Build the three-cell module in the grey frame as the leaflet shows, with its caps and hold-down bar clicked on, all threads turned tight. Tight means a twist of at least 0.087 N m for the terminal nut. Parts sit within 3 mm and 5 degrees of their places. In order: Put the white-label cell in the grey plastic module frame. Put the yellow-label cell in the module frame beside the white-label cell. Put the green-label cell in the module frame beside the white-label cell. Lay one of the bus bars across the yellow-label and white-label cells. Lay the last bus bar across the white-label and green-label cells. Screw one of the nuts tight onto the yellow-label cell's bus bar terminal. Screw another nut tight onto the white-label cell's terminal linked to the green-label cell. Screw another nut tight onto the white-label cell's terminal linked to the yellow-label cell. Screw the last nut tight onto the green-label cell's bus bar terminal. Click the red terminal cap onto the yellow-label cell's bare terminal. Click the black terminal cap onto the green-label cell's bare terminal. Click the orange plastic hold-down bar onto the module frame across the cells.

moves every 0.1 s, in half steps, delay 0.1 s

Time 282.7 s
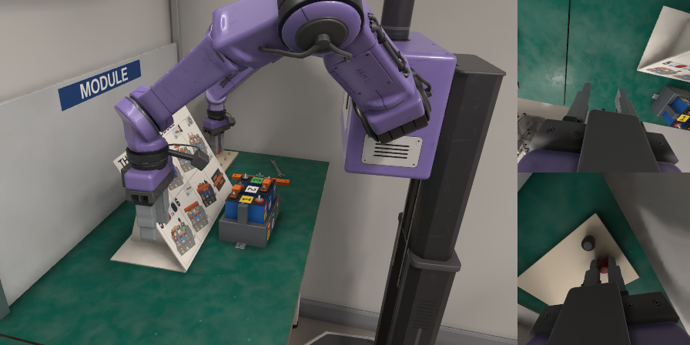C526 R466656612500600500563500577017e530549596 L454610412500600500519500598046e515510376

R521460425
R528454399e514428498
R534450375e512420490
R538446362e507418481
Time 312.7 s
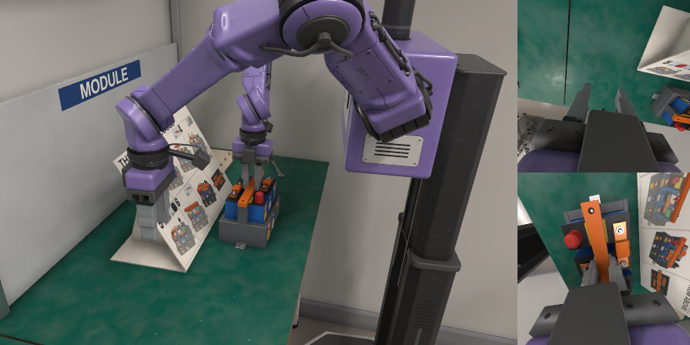C526 R499631494500600500403500525021e512518553 L455610412500600500519500598046e515509376

R501534498
R498500499
hold
hold
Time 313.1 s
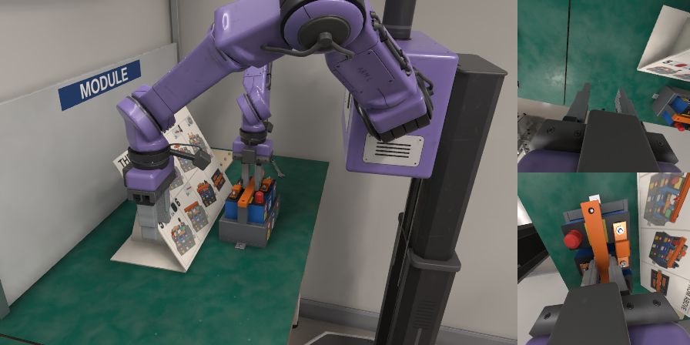C526 R499631494500600500403500525021e512518553 L455610412500600500519500598046e514509376

hold
hold
hold
R501498498
R501496498
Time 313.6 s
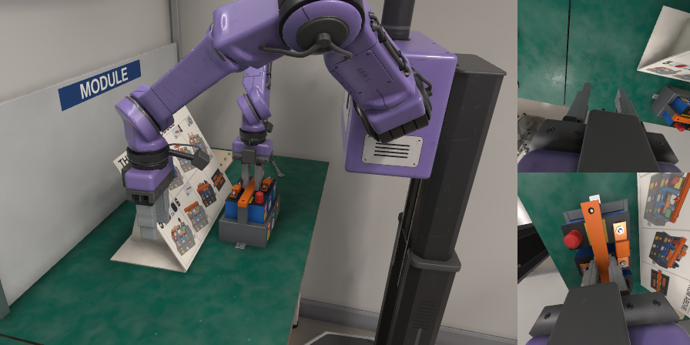C526 R499631494500600500403500525021e513518553 L455610412500600500519500598046e515509376

R501494498
hold
hold
R501500498500500500500
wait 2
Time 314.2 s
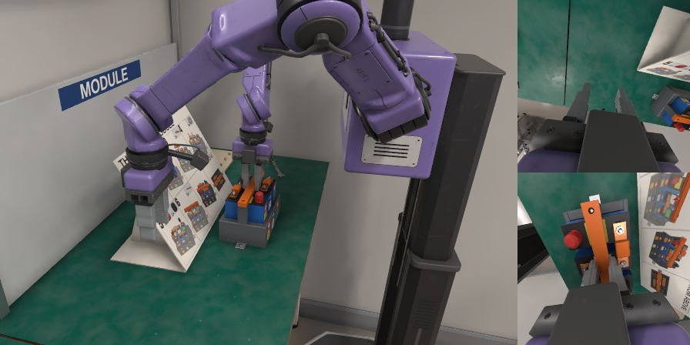C526 R499631494500600500403500525021e513518553 L454610412500600500519500598046e515509376

hold
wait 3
R500500500
R500500500500500500510
R500498500500500500505
